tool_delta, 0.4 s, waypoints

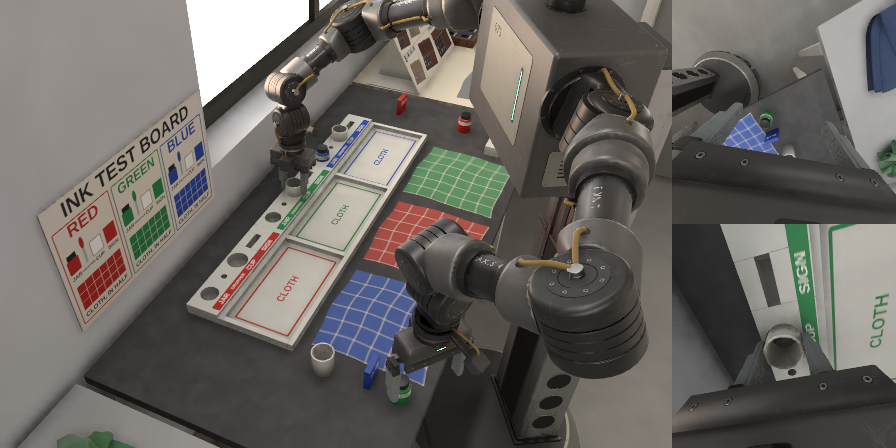R -110 1030 1363, 0 100 0, 91 0 -41, 48. L 146 853 615, 0 100 0, -91 0 -43, 110. Base. Camera 1075, 0 65 76, 100 0 0

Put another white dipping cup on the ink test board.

R500500500500500500516 L500500500
